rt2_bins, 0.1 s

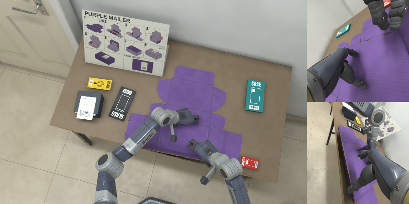R 470 -82 887, 3 4 -100, 59 81 5, 96, tips 13 -17 121, 24 106 124, 6 105 126, -10 40 66, -22 39 60. L 617 8 794, 3 -4 -100, -50 87 -5, 96, tips 12 13 121, 24 -106 124, 6 -106 125, -10 -40 66, -21 -39 60. Base. Camera 212 52 2279, 30 9 -95, 26 -97 -1

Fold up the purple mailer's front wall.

0 118 112 127 129 127 137 0 128 129 129 128 128 128 128 128 128 128 128 128 128 128 128 128 128 128 128 128 128 19 127 128 128 128 128 128 128 128 128 128 128 128 128 128 128 128 128 128
